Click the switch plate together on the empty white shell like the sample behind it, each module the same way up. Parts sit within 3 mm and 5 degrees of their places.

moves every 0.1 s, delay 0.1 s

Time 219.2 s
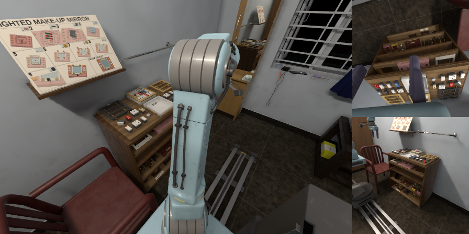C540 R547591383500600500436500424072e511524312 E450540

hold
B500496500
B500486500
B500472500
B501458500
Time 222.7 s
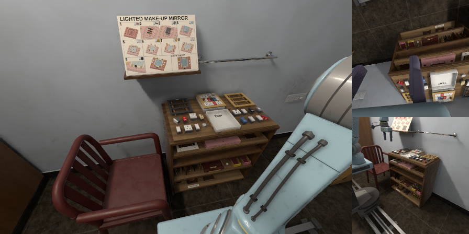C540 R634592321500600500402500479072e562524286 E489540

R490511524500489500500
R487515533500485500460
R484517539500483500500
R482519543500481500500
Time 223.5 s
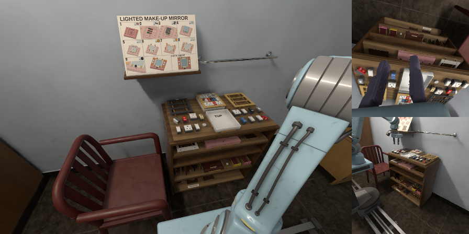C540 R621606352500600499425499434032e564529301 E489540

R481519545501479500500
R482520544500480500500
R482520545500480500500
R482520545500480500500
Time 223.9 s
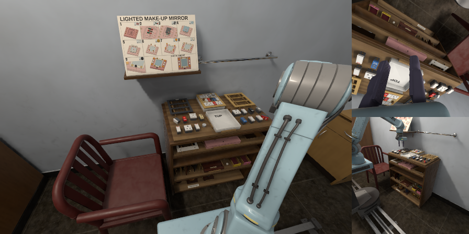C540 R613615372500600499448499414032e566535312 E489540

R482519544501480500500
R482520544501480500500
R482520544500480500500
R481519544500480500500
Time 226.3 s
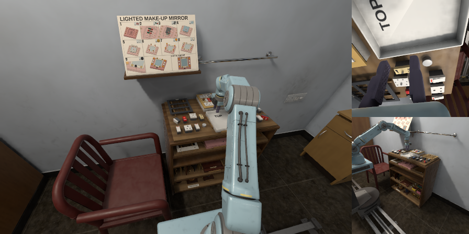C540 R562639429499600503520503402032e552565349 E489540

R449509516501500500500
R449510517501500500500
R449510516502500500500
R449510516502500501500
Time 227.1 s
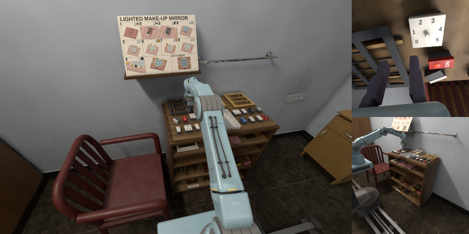C540 R518648443499600507521507402032e529583359 E489540

R481507506501500500500
R492503503
R498501501
hold
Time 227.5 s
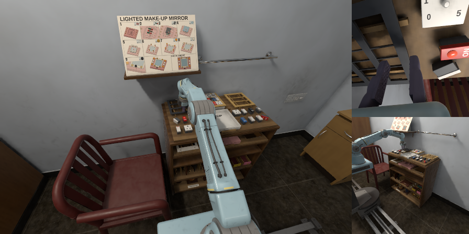C540 R514650444499600508520508402032e526587360 E489540

hold
R501509502
R503517505
R502518505
R501511502
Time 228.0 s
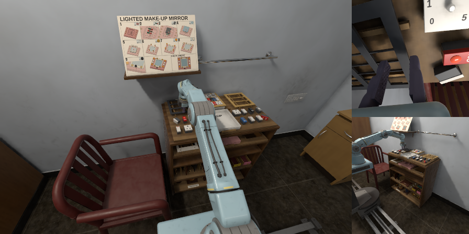C540 R515654445499600507520508402032e527591362 E489540

R500505500
R500503501
hold
R500500500500500500477
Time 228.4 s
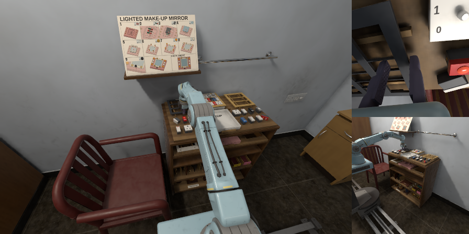C540 R515657446499600508520508402032e527592362 E489540

hold
hold
hold
hold
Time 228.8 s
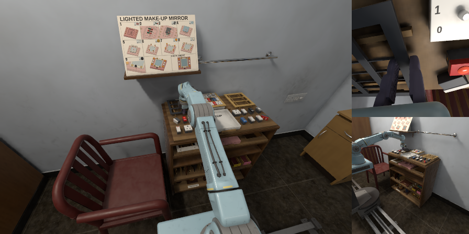C540 R515656446499600508520508402017e527592362 E489540

hold
hold
hold
R501494499
R503488498
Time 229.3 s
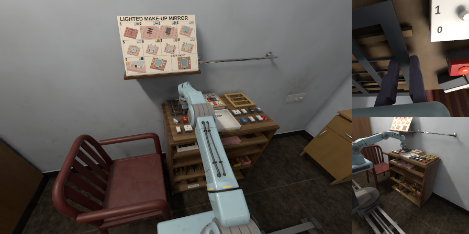C540 R515656446499600508520508402017e527591362 E489540

R511480494
R522475489
R533476483
R539482478
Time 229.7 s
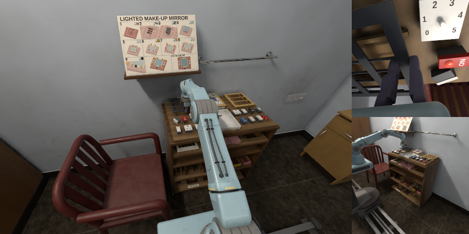C540 R522647442499600508520508402017e532579358 E489540

R543487476
R544489476
R543494476
R544497476
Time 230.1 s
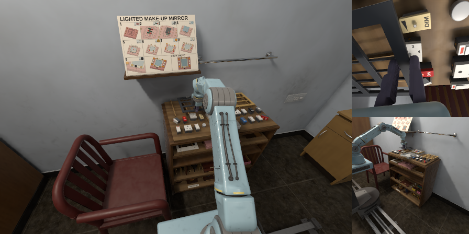C540 R540642432499600508520508402017e543564349 E489540

R544499476
R544502476
R544503475
R544503476
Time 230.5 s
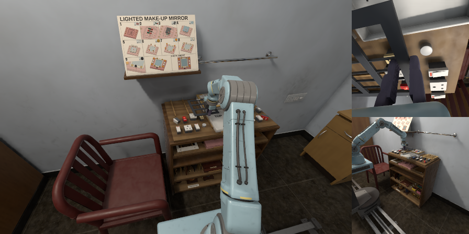C540 R559642421499600508521508402017e554556342 E489540

R544503476
R544504476
R540507478
R534509481e516497492
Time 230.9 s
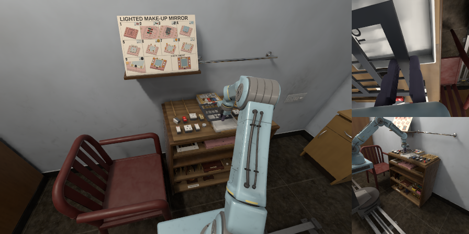C540 R580645409498600508521508402017e564553337 E489540

R525509487e510499495
R514507492501500500500
R506504496
hold
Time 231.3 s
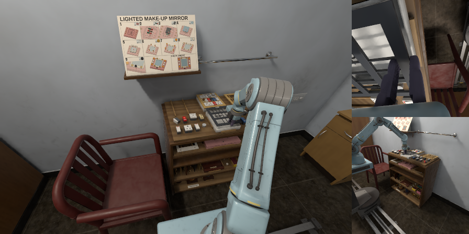C540 R588648405498600508520508402017e568553335 E489540

hold
R500500501
R500501501
R500506501
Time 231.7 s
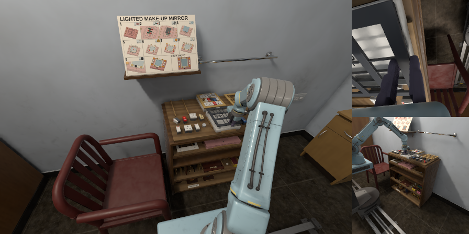C540 R588648405499600508521508402017e568553335 E489540

R500510501
R500510501
R500507500
R500505500
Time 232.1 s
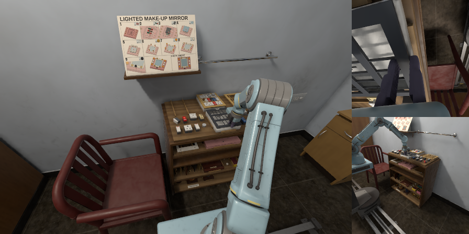C540 R588652405498600508521508402017e568555337 E489540

R500504500
hold
hold
R500501500500500500510
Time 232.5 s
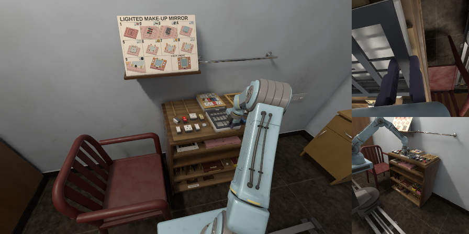C540 R588653405499600508521509403017e568555337 E489540

hold
hold
hold
R500500499
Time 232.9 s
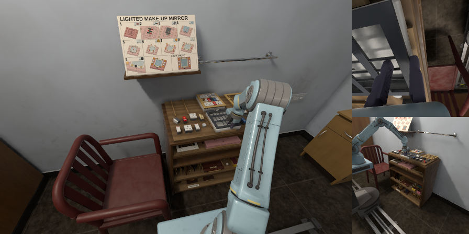C540 R588653405499600509521509403027e568555337 E489540

R501499498
R501496497
R500491498
R499488500
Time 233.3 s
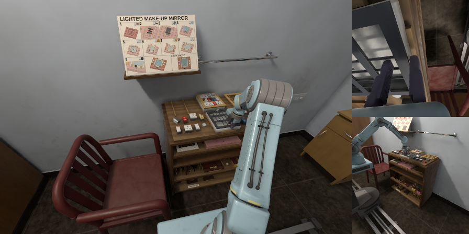C540 R588651404499600508521509403027e568554336 E489540

R499488503
R496492512498500499500
R490498525496500499500
R486502533495500499518
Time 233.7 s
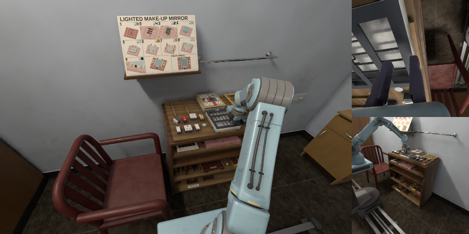C540 R587647408499600507521507402027e566556339 E489540

R487502533496500499500
R490504527497500499500
R494509517498500500500
R497513508
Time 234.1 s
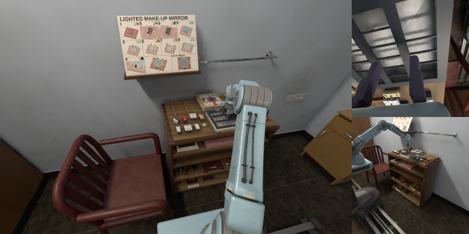C540 R582649421500600501521501402045e563567348 E489540

R499515503
R500515501
R500520500
R500522500
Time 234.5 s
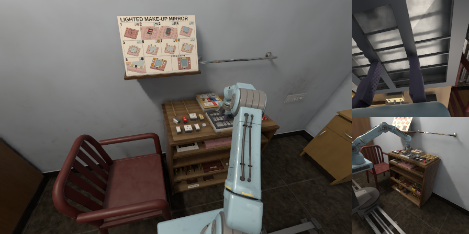C540 R581652423500600501521501402045e563568350 E489540

hold
hold
R499511501
R499501501
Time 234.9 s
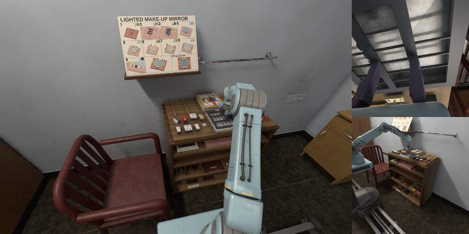C540 R581651422500600500520500402045e563568350 E489540

R497495500
R493490498
R480490492
R466494487500500500508
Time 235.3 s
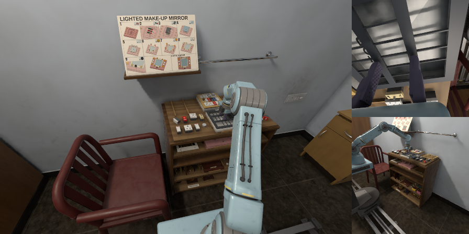C540 R577648421500600500520500402045e561565347 E489540

R456497485
R452499483
R451499482
R450499482e471483489
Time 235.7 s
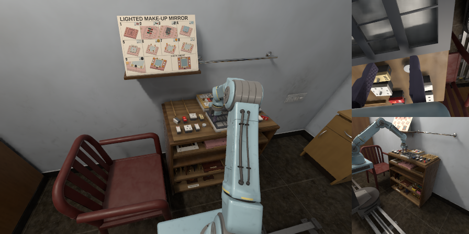C540 R554648412500600500521500402053e551556343 E489540

R451499482
R451499483
R451499483
R450500482
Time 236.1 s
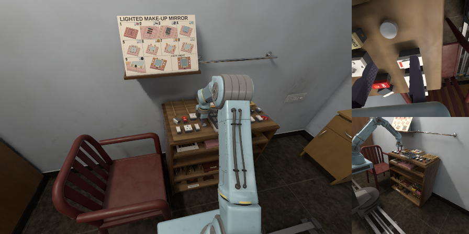C540 R536647406500600501521500402053e539550338 E489540

R450501482
R452500483
R454500483
R460500485
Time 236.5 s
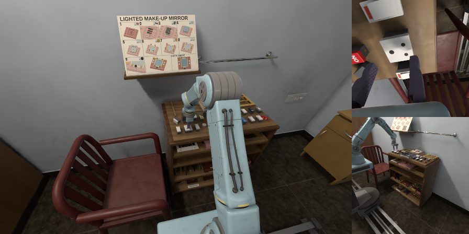C540 R515647398500600500521500402053e528547334 E489540

R471500490
R482500494
R492500497
hold
